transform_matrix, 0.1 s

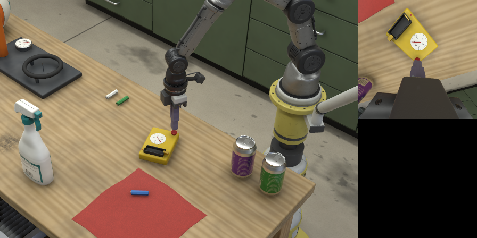R 392 70 63, 0 0 -100, 32 -95 0, 0. Camera 517 1389 1235, -8 -75 -65, -100 8 2
matrix: 0.946 0.324 0.003 0.392 0.324 -0.946 -0.001 0.070 0.002 0.002 -1.000 0.063; gripper: 0.000

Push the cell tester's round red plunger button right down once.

matrix: 0.946 0.324 0.003 0.391 0.324 -0.946 -0.001 0.071 0.002 0.002 -1.000 0.054
